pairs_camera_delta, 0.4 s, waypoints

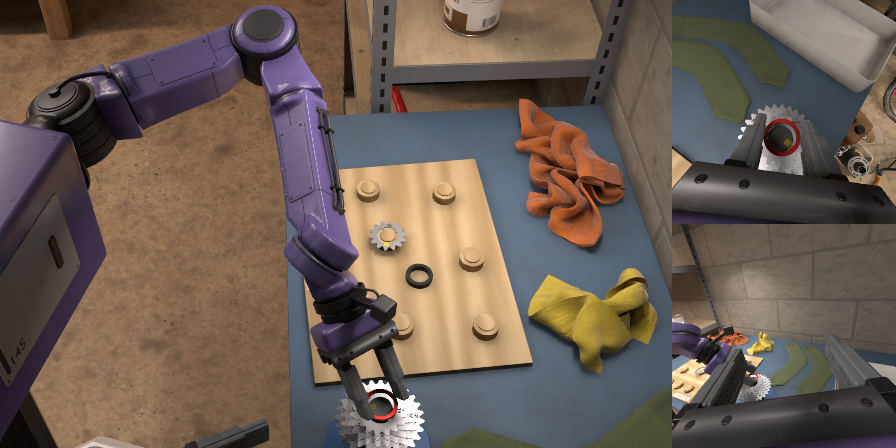R -57 246 911, 89 -30 34, 46 61 -64, 94. L 59 225 1191, 37 91 17, -85 41 -34, 43. Base. Camera 1210, 0 -65 -76

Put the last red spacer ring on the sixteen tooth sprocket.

R: position x=+0 y=+0 z=+0 | L: position x=+0 y=+5 z=+7 grip=-10 | base forward=+0 left=+0 turn_left=+0.0
